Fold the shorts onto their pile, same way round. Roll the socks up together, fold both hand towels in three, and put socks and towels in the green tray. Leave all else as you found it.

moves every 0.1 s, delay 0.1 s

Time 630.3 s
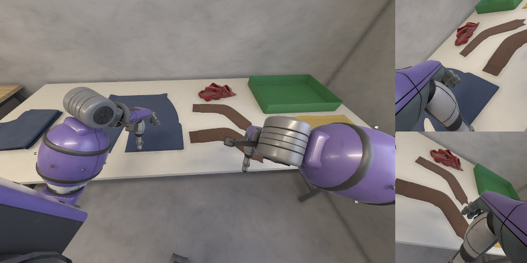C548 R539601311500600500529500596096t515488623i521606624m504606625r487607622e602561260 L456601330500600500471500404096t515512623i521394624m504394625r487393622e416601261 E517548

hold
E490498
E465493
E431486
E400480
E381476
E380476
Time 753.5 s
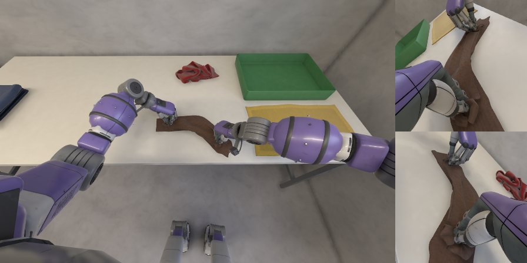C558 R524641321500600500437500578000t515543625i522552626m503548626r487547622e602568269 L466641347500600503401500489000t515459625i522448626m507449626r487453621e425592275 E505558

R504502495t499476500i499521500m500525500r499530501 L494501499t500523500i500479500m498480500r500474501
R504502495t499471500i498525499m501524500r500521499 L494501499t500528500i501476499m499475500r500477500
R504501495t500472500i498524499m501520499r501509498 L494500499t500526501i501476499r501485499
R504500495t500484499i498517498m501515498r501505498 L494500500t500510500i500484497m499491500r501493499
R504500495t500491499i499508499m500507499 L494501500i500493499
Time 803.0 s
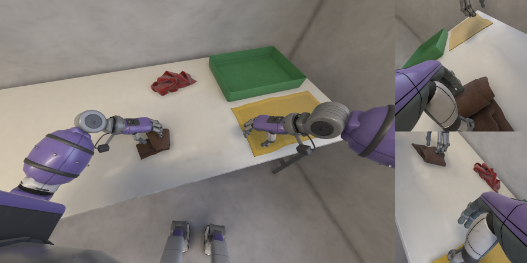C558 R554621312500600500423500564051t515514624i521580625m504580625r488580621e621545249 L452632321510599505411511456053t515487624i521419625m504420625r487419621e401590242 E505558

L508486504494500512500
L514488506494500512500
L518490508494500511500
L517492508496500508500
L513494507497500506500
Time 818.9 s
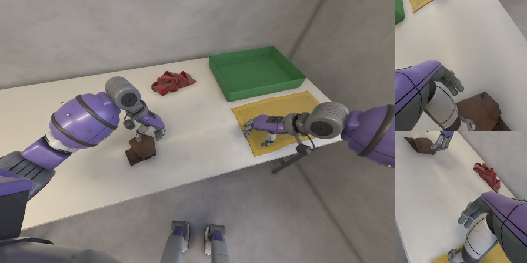C558 R554621313500600500423500564051t515514624i521580625m504580625r488580621e621545249 L452627316456587477423451460056t515489624i521418626m504417625r487417621e403583266 E505558

L502518500497500508500
L499522499497500507500
L497521498497500505500
L496515498498500503500
L497508499
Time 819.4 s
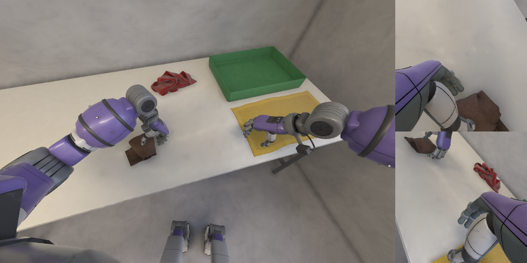C558 R554621313500600500423500564051t515514624i521580625m504580625r488580621e621545249 L452636315446579472430439464056t515489624i521418626m504417625r487417621e410586270 E505558

L499503500
hold
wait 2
L499501499t500497500i500503500m500503500r500503500
L498502499t500495500i500505500m500505500r500505500
L497503499m500505500r500505500
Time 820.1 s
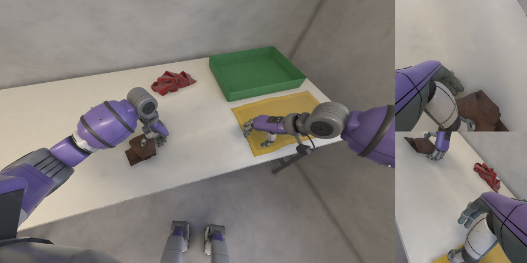C558 R554621313500600500423500564051t515514624i521580625m504580625r488580621e621545249 L452638315445579472430438464056t515489624i521418626m504418625r488417621e410586269 E505558

L497503499t500496500i500505500m500505500r500505500
L497503498t500496500i500506500m500505500r500505500
L498503499t500496500m500505500r500505500
L498503499t500496500i500506500m500505500r500505500
L497502499t500496500i500506500m500505500r500505500
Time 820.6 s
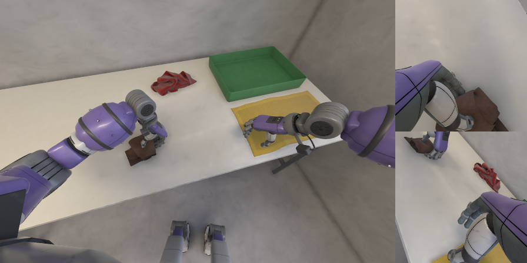C558 R554621313500600500423500564051t515514624i521580625m504580625r488580621e621545249 L450639314445579472430438464041t515482624i521427626m504426625r488426621e409586268 E505558

L497503498t500496500i500506500m500505500r500505500
L497503498t500495500i500506500m500505500r500505500
L497503499t500495500i501506500m500505500r500505500
L497503499t500495500i501506500m500505500r500505500
L498503499t500494500i500507500m500505500r500505500
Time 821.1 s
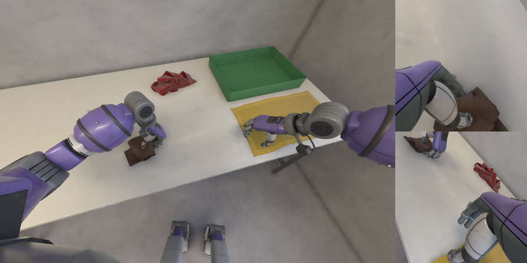C558 R554621313500600500423500564051t515514624i521580625m504580625r488580621e621545249 L449641314445579472430439464027t515477625i521435626m504434625r488433621e408586267 E505558

Lt500494499i500507499m500504500r500505500
Lt500493499i500507499m500504500r500505500
Lt500493499i500507499m500505500r500505500
Lt500496500m500505500r500505500
Lt500498500i500507500m500505500r500505500
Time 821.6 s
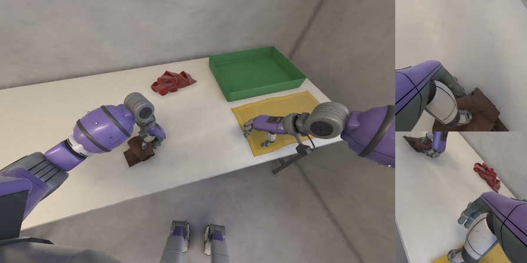C558 R554621313500600500423500564051t515514624i521580625m504580625r488580621e621545249 L448641314445579472430438464017t515474625i521443626m504441625r487440622e407586267 E505558

Li500507499m500505500r500505500
Lt500497499i500508498m500505500r500506500
Li499508498m500506500r500506500
Lm500506499r500506500
Lt500492499i499503499m500502499r500505500
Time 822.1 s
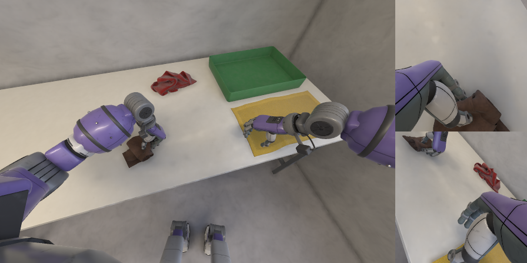C558 R554621313500600500423500564051t515514624i521580625m504580625r488580621e621545249 L448641314445579472430438464013t515477625i522449626m504448626r487449622e408586267 E505558

Lt500487498i499503499m500501499
L499499500501500499500t501477495i499509497m500504498
L499497500502500497500t503463487i498518492m501509495
L499495499503500494500t506454478i497527486m501514492
L498493499505500490500t506455478
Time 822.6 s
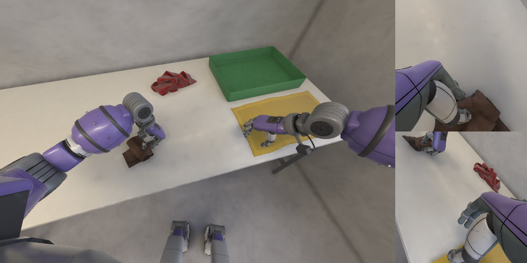C558 R554621313500600500423500564051t515514624i521580625m504580625r488580621e621545249 L448641314447580473429440463008t515472625i521449626m504449626r487452622e406586266 E505558

L497492498506500488500
L496490498507500486500t505456478m499514493
L496490498507500485500t505456478i496528485m499515492
L496490498507500485500t505456478
L496491498507500485500
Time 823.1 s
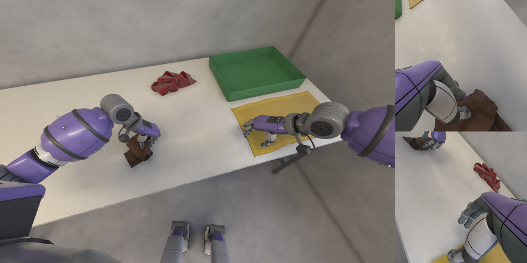C558 R554621313500600500423500564051t515514624i521580625m504580625r488580621e621545249 L448636313466592483418462458006t516470625i522448626m506449626r487452622e397582257 E505558

L495491497508500485500t505455478m501516492
L494492497508500485500
L493492497508500485500
L493493496507500485500
L492494496507500485500m503516491
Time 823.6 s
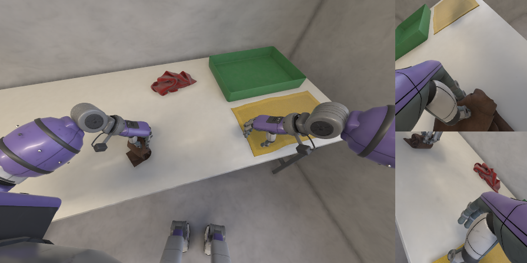C558 R554621313500600500423500564051t515514624i521580625m504580625r488580621e621545249 L446632312495600498411494454005t516469625i522448626m503450627r487452622e385572242 E505558

L492495496507500485500
L491495496508500485500
L492497496508500485500t505456477
L492498496507500485500
L492499496507500485500
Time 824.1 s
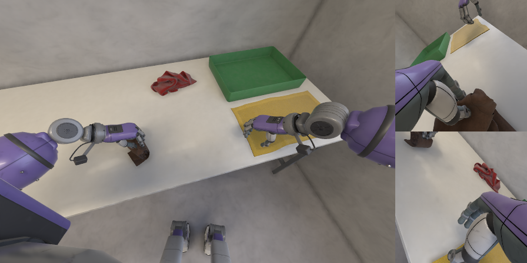C558 R554621313500600500423500564051t515514624i521580625m504580625r488580621e621545249 L443629311519598510413522456005t516469625i522448626m503450627r487452622e383568233 E505558

L491500496508500485500
L491501495508500485500
L490501495507500485500
L491500495507500485500
L491500495508500486500
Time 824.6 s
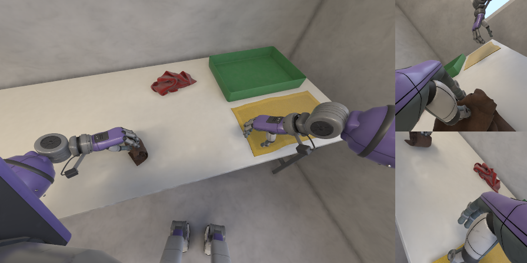C558 R554621313500600500423500564051t515514624i521580625m504580625r488580621e621545249 L439628309545586523423550460005t516468624i522448626m503450627r487452622e391580221 E505558

L492501496507500488500
L494501497505501490500
L496501498503501493500
L498501499502500497500
hold
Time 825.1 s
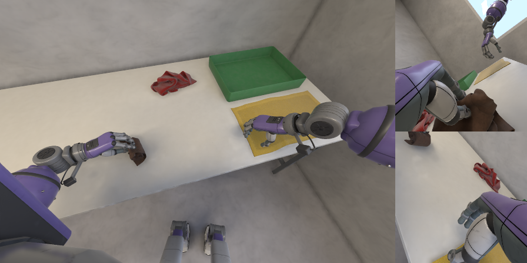C558 R554621313500600500423500564051t515514624i521580625m504580625r488580621e621545249 L436628307561572531435569467005t516468624i522447626m503450627r487452622e398588219 E505558

L500500500500500500500
hold
hold
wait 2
L498501499501500498500
L496503498502500496500
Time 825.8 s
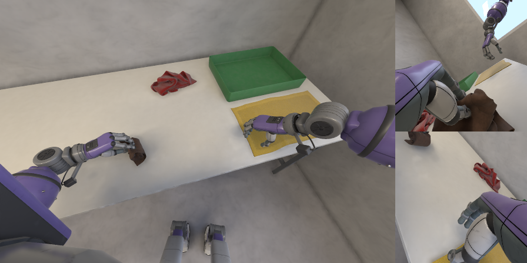C558 R554621313500600500423500564051t515514624i521580625m504580625r488580621e621545249 L436628307562572532436569467005t516468624i522447626m503450627r487452622e399588219 E505558

L493505496503500493500
L491505495504500492500
L490506495503500493500
L491506495502500495500
L491506496501500497500
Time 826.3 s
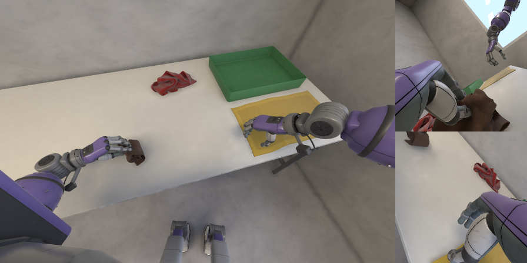C558 R554621313500600500423500564051t515514624i521580625m504580625r488580621e621545249 L432630305569563536444578471005t516468624i522447626m503450627r487452622e402591220 E505558

L491506496501500499500
L491505495
L491505495
L490506496500500499500
L491506496
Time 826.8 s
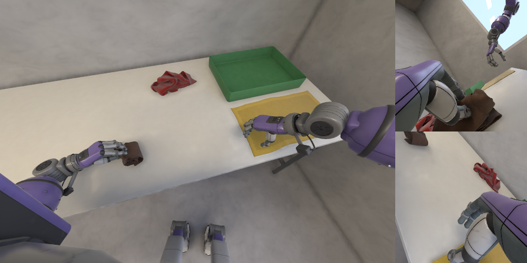C558 R554621313500600500423500564051t515514624i521580625m504580625r488580621e621545249 L427633302571561536446579472005t516468624i522447626m503450627r487452622e402592222 E505558

L493505496
L495503497
hold
hold
hold
